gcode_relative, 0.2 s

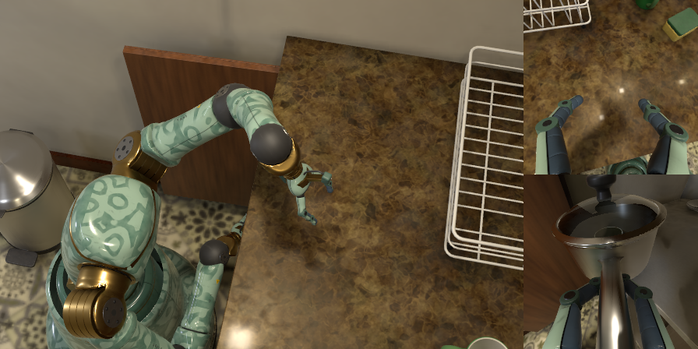R 353 185 604, 48 78 -40, 85 -53 -1, 0, tips 0 -4 95, 0 0 95. L 487 47 1054, 55 -15 -82, -26 -97 1, 56, tips 0 34 96, 0 -33 97. Camera 503 -511 2308, -9 43 -90, 98 20 -1

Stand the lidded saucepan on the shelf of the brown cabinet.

T1 G91 G1 X34.9 Y7.6 Z-1.5 A0.1 B0.2 C-7.7 S0.0
T2 G91 G1 X0.1 Y0.3 Z0.0 A0.0 B0.0 C0.0 S56.3
